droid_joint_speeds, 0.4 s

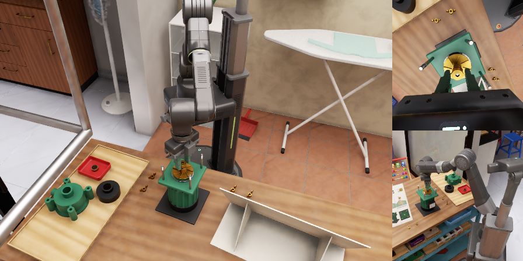R joints -71 41 70 0 69 138, 301 515 221, 0 0 -100, -92 -39 0, 32. Torso joints 483. Base. Camera 553 1203 1037, -29 -68 -67, -92 38 2

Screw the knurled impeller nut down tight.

[-0.01, -0.01, 0.02, -0.02, -0.03, -1.94, 0.71, 0.000, 0.000, 0.000, 0.000]
